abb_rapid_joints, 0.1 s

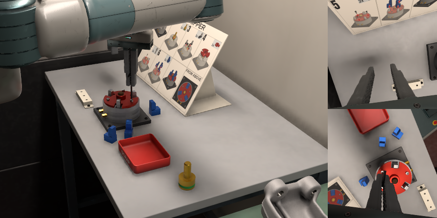R joints 90 2 -103 93 -91 76 48, 532 105 145, -1 0 -100, -67 74 1, 4. L joints 67 52 -67 93 76 -94 -158, 629 379 147, 0 0 -100, -27 -96 0, 39. Torso joints 838. Base. Camera -148 -961 735, 53 70 -48, 80 -60 1
T_ROB_R: MoveAbsJ [89.8,2.4,-103.4,93.0,-90.9,76.4,48.3], vmax, fine, tool0;
T_ROB_R: g_MoveTo 4.4;
T_ROB_L: MoveAbsJ [66.6,52.1,-67.3,93.3,76.0,-94.3,-157.7], vmax, fine, tool0;
T_ROB_L: g_MoveTo 39.3;
Set_torso [838.0];
Set_base [0.0,0.0,0.0];

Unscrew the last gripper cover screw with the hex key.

T_ROB_R: MoveAbsJ [89.7,2.5,-103.3,93.1,-91.1,76.4,81.9], vmax, fine, tool0;
T_ROB_R: g_MoveTo 0.0;
T_ROB_L: MoveAbsJ [66.5,52.1,-67.3,93.2,76.0,-94.3,-157.7], vmax, fine, tool0;
Set_base [0.1,0.0,0.0];
